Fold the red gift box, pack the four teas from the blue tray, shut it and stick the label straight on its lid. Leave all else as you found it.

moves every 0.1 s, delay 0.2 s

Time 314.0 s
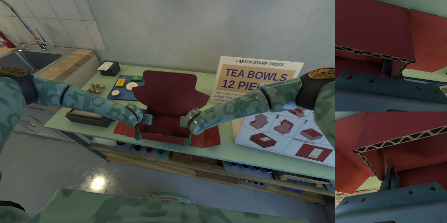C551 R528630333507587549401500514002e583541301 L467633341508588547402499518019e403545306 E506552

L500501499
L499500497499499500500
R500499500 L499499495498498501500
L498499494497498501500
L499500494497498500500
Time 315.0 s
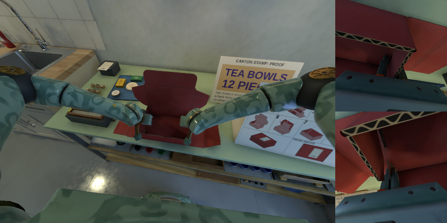C551 R528630333507587549401500514002e583540301 L467633338507590543401500515019e403544307 E506552

hold
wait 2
R499499500
R499498499
hold
hold
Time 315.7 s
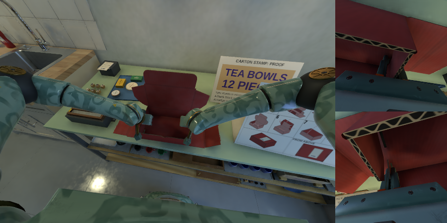C551 R528630333507587549401500514002e583541301 L467633339506590542401500515019e403544307 E506552

L499506498
hold
R499499500500500500490
R499499500499500501500
R500498501498500501500 L500506498502500500500
R500498501497500501500
hold
R499498500
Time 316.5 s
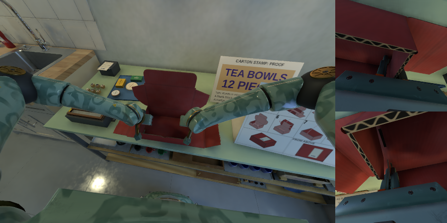C551 R528629333507588547401500514002e583540301 L467633338507590543401500515019e403544307 E506552

hold
hold
hold
L500507498502500500481
hold
hold
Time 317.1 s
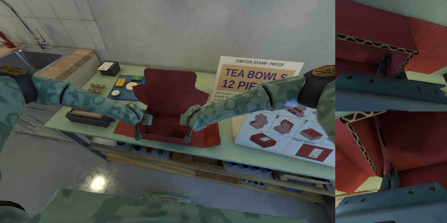C551 R528629333507589545401500515002e583539301 L467633338507590543401500515019e403544307 E506552

L498507499
R500499501501500500517
L498507499502500500500
hold
hold
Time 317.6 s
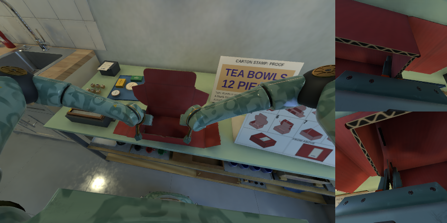C551 R528629333507589546401500515019e583539301 L467633338506590543401500515002e403545307 E506552

R499496498500500500509
R499487495 L498508499
R499478491498500501500
R500472488496500501500 L498509499
R504470487493499502497
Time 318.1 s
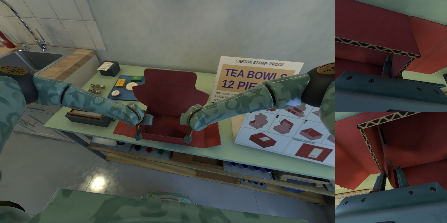C551 R528624331506589545401499515028e585536301 L467633339506590543401500515002e403545307 E506552

R508472486489499504500
R517479485489499505491
R528487484491499506500e539489477
R538494484494498506492e548496469
R544499485496498507500
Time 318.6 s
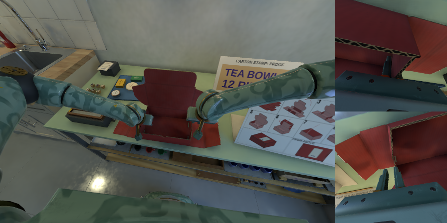C551 R535611324499595532401495513016e598526294 L467633339506590543401500515002e403545307 E506552

R545502485497498507494
R544505485497499507500
R540511485499498507500
R536518485500498509500
R527524488501498509500e524525458
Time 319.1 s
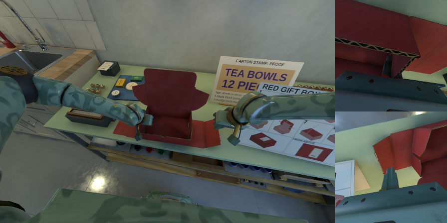C551 R557613316485595527402482510000e623531271 L467633338506590543401500515002e403545307 E506552

R516527493501498508500e514523472
R507522497501498506500
R502511499
R500503500
hold
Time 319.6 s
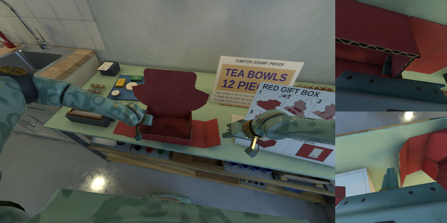C551 R565624312472592528405470507000e631540258 L467633338506590543401500515002e403545307 E506552

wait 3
R499500501
hold
R499500501
hold
hold
